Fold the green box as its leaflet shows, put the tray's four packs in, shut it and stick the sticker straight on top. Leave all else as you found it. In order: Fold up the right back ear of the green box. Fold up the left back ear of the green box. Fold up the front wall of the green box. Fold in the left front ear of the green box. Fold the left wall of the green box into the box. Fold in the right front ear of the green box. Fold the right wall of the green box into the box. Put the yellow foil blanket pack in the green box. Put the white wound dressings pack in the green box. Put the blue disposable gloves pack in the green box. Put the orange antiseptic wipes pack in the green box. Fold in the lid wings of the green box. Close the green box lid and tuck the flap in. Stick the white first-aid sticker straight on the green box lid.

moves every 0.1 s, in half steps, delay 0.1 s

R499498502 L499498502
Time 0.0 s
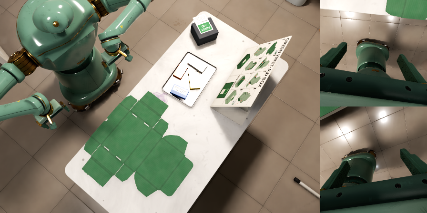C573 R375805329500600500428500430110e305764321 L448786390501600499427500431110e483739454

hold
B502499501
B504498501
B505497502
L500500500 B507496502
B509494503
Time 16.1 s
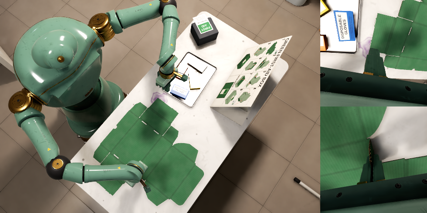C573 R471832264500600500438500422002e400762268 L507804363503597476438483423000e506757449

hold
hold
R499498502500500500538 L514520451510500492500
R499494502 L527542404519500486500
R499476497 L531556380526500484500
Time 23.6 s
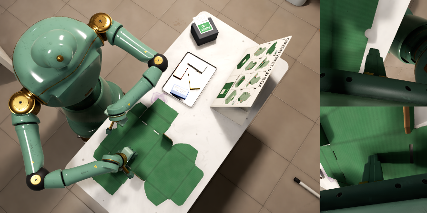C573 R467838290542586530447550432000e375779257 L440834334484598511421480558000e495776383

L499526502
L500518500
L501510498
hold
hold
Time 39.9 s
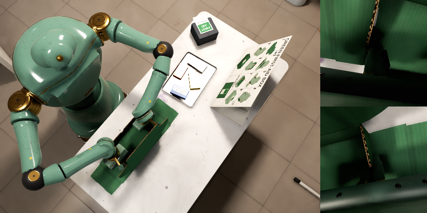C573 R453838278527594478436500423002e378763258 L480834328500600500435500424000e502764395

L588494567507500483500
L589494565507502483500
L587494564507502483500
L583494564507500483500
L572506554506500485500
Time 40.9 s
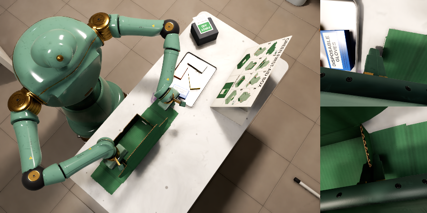C573 R453838278527594478436500423002e378763258 L516837355524597506437521425000e509763421

hold
L500510500
hold
hold
L488504499502498501500
L478498497502494501500
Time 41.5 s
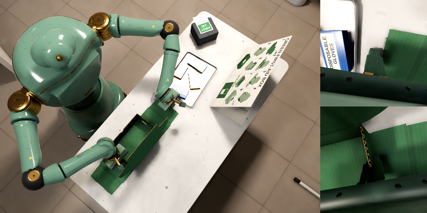C573 R453838278527594478436500423002e378763258 L516838355525597506437521425000e509764421

L474498492
L485498487
L492500490
hold
L495494494
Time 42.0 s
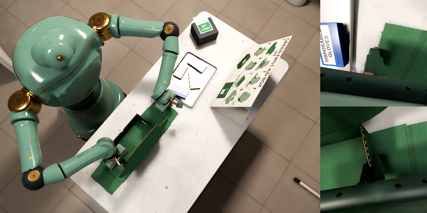C573 R453838278527594478436500423002e378763258 L512838354524597508439522424000e508763418

L495490494496500502500
L496486492491500506500
L494484491487500513500
L492482490478500519500
L492480487473500522500
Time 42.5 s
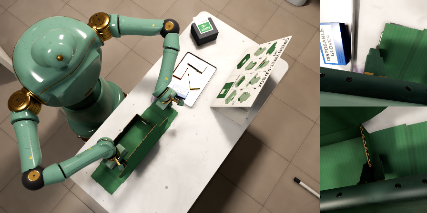C573 R453838278527594478436500423002e378763258 L512835354520598502438514423000e509763421

L490480486469500525500
L490478486469500525500
L488478482469500525500
L486480481469500525500
L484480477468500526500
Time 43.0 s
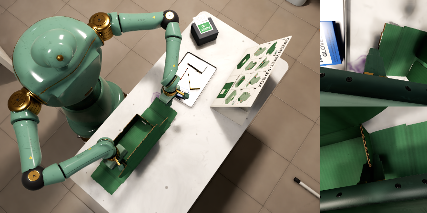C573 R453838278527594478436500423002e378763258 L510829352499597476438480424000e509766436

L482480473471500524500
L480480472483500515500
L480482472
L479490471496500502500
L477502470499500502500
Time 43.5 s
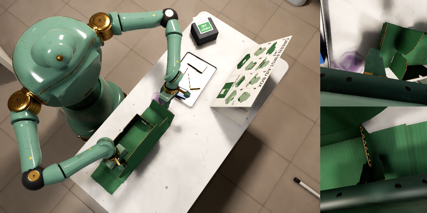C573 R453838278527594478436500423002e378763258 L505824346486591460442460429000e508769440

L475512469504500498500
L478520473510500492500
L489532485517500485500
L502542501526500479500
L510550510531500475500
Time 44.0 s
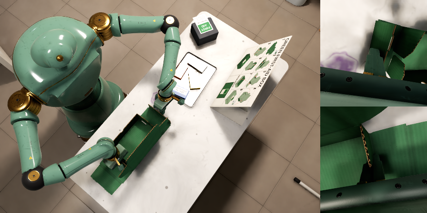C573 R453838278527594478436500423002e378763258 L501829341493595469440471425000e509768431

L511548512531500475500
L505538506531500475500
L501524498529500476500
L495510487520500482500
L490502483510500492500
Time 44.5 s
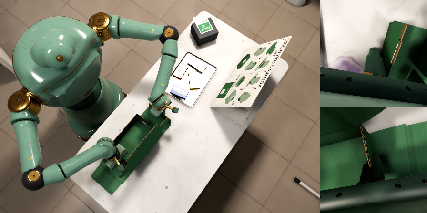C573 R453838278527594478436500423002e378763258 L502839342515599495437505422000e508766415

L492500487504500498500
hold
hold
hold
L494494491
L493488488
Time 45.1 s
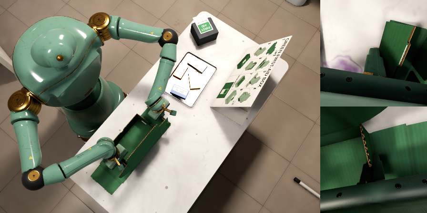C573 R453838278527594478436500423002e378763258 L501838341517599498438509422000e507765410

L492484487488500507500
L492480487477500513500
L490476486469500517500
L487472484465500520500
L483466479465498520500
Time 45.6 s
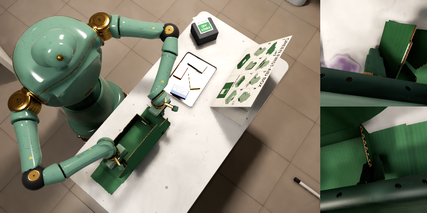C573 R453838278527594478436500423002e378763258 L500834340509598483437492422000e508765417

L481464475465498520515
L481464475467498516500
L481468475472498512517
L486470478480498511500
L485474480484498509509
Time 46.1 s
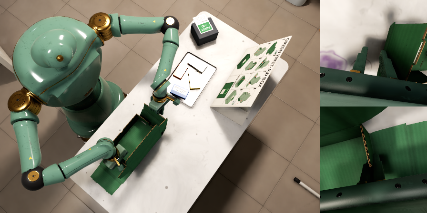C573 R453838278528594478436501423002e378763257 L497824335496590457442463428027e509769430

L483476479485498504500
R497524501 L482478476486496500505
L479484474487494494500
L474492468490494490504
R499524502 L470504455493494486500e501496452
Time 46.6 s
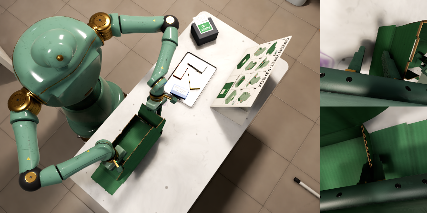C573 R453838278530594482436506423003e375764257 L493819331498585447445455430038e509769431

L466516440497494479507
L467524434508494471500
R499504494502500501500 L501502496501500498500 B500500500
hold
hold
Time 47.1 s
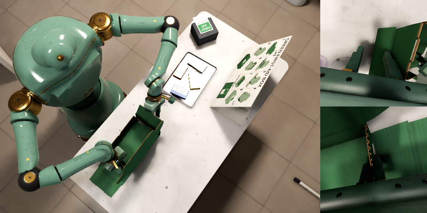C573 R452837276530594483434507425003e374764256 L492819329499583444446453430044e509769430

L499498497502500494495
L501500496
hold
L501500498499498497506
L509498508
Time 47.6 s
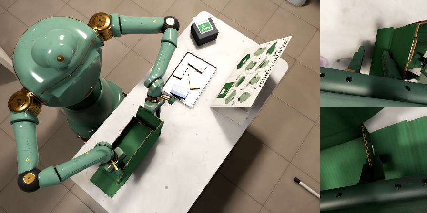C573 R452838276530594482434507425003e374764256 L492819329501583445444455430038e509769430

R501504506494494505500 L515498517502500497500
R501502506488492511500 L519496522
R499504504484492513500 L517492521
R497510505489496509500 L516488518
R491516506 L510482514
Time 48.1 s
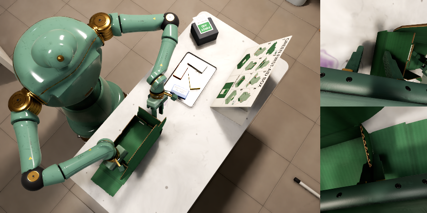C573 R453838277527594478437500422002e378762257 L496818334502584446444456430044e509768434

R489520502 L504476508
R490524500 L502478504
hold
L501498498
L501500498
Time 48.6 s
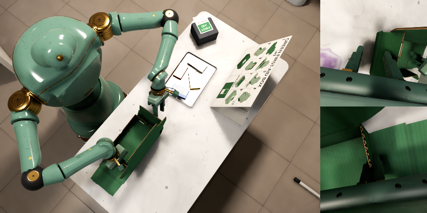C573 R453838278527594478437500422002e378762257 L497814336502584446444456430044e508766437

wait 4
L502500497
hold
hold
hold
L488496492499496502500
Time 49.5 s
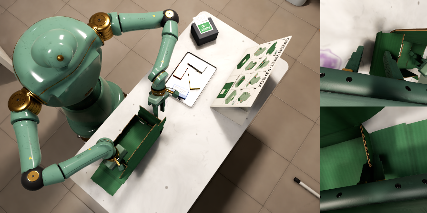C573 R453838278527594478437500422002e378762257 L497814335502584446444456430044e508766437

L479494485498492503500
L471494478
L470498473
L470504470
L473512469498498499500
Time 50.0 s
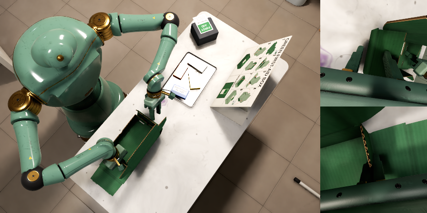C573 R453838278527594478437500422002e378762257 L492813331503583445447455428044e509765432

L475520469495496497500
L477526470497496493500
L484532474502496487500
L490534479509496480500
L495530482513498477500
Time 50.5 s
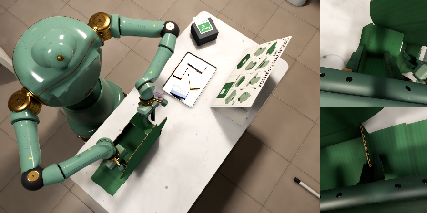C573 R453838278527594478437500422002e378762257 L486818323510582444447457427044e509768421

L498528482516498477500e490486437
L501534484519498476500
L506536487521498473489
L513538495522498471500
L518538498520498470477
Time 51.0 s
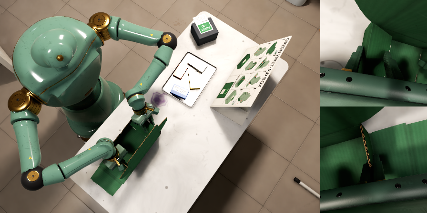C573 R453838278527594478437500422002e378762257 L485826319530585456442480421043e506766404

L522538503519498476500
L520542506516498487490
L519542511514498493500
L517544507511500495500
L513538506
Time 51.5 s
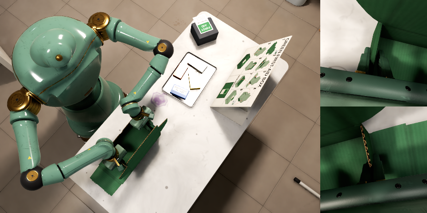C573 R452838277527594478437500422002e378762257 L488831320546583468441502420016e502765395

L511528505
hold
hold
hold
hold
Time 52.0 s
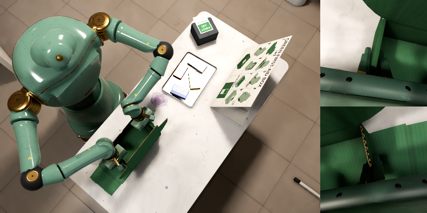C573 R452838278527594478437500422002e377762257 L489835320546583469440504420014e502767395

L509514504503498499500
hold
hold
L509518504
L508522503501500498493
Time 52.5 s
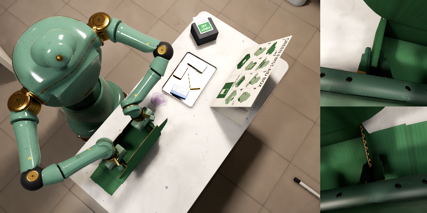C573 R452838278527594478437500422002e378762257 L489835321546584470441504419014e502767395

L508524503501500498493
L508524503501498498495
L508524503504498498495
L509524504505498496495
hold
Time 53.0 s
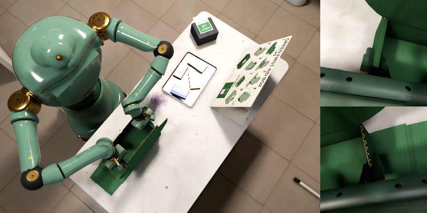C573 R452838278527594477437500422002e378763257 L489835321544584468440502420009e502768396

hold
hold
hold
L508528503506496495509
L508532503
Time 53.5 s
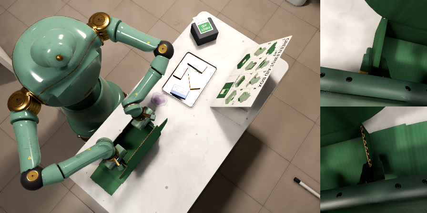C573 R452838278527594478437500422002e378763257 L489835321544584468440502420009e502768396

L508534503505496496509
L508536503
L511534502502496494509
L511532502
hold
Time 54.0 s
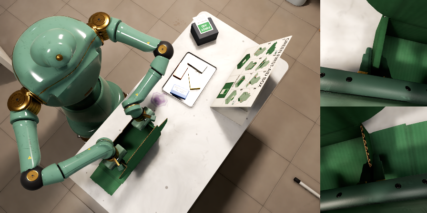C573 R452838278527594478437500422002e378763257 L489836321543585470439502420010e502768396

hold
hold
hold
L509530501500496493500
hold
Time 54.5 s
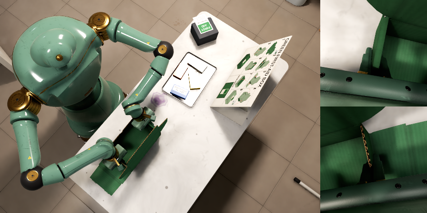C573 R452838278527594478437500422002e378763257 L489836321543585470440503420010e502768396

L509530501500496493490
L509528501
L509522501
L511520502
L511516502
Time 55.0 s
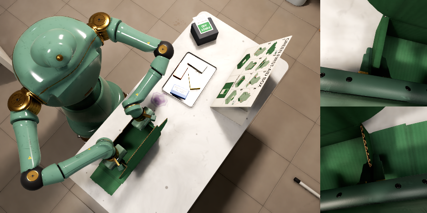C573 R452838278527594478437500422002e378763257 L489836321543585469440501420009e502768396

hold
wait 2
L511522502504496491509
L511530502
L509536501501496491509
L509540501
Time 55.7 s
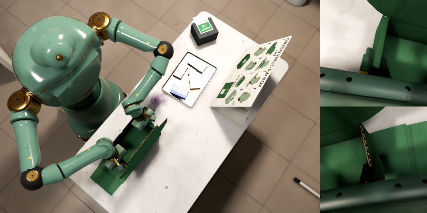C573 R452838278527594478437500422002e378763257 L489836321543585470440502420010e502768396

L511542502501496491509
hold
L511540502501496491500
hold
hold
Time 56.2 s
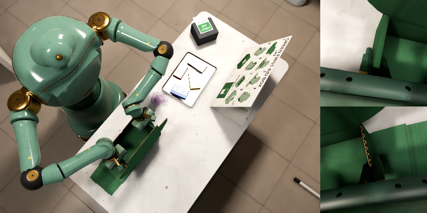C573 R452838278527594478437500422002e378763257 L489836321543585470440502420010e502769396

L512530501501496491490
L512520501
L512512501
L512508501
L512506501
hold
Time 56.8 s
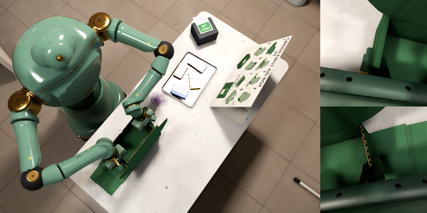C573 R452838278527594478437500422002e377763257 L489836321542585470440501420009e503769396

hold
L512518501502496489509
L512528501e491508484
L511538502
L511546502
L511546502501496491509
R504504498500500500500 L504504498500500500500
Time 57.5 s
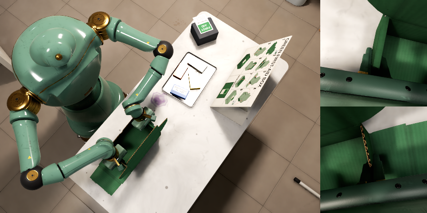C573 R452838278527594478437500422002e378762258 L489836321542585470440502420010e502768396

L505504496500500500500
hold
hold
hold
R500512500 L503508502506500492510
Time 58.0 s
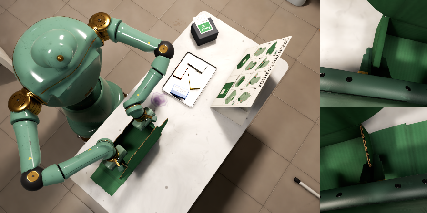C573 R452838277527594478436500423002e377762257 L489836320541586470439501421009e503768396

R500518500 L505508506511500488505
R500520500
L503510502503498495500
L503514502
R498520499 L503518502
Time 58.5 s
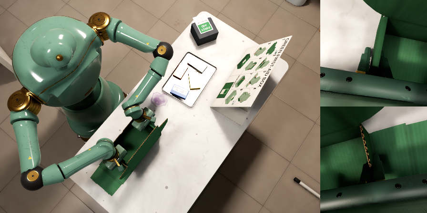C573 R453838277527594478436500423002e377762257 L489836321544586474439507421015e501767394

L503524502
L503526502
L503526502
hold
hold
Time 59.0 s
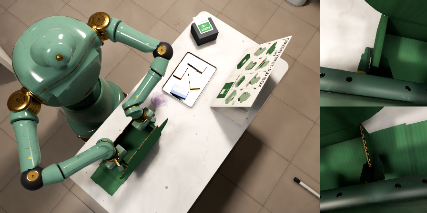C573 R453838277527594478436500423002e378762257 L489836321543586474439507421015e501767394

L504528501
L504534501
L506536502
L506538502
hold
hold
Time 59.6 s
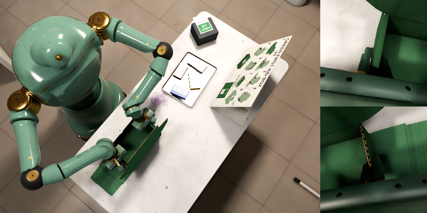C573 R453838277527594478436500423002e378763258 L489837321542587475439507421015e501768394

hold
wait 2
L507526500
L507516500
L507508500
L506502499497498491504
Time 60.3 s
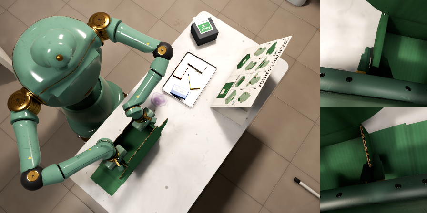C573 R453838277527594478436500423002e378763257 L489837321542587475439507421015e502767394

L504502498495498494500
L502506497492498497500
hold
hold
L503514499
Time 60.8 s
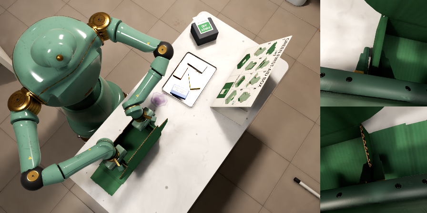C573 R453838277527594478436500423002e377762257 L489836321543586472439505421019e502767395

L503522499
L502528501
L502530501
L503530502
L504528501
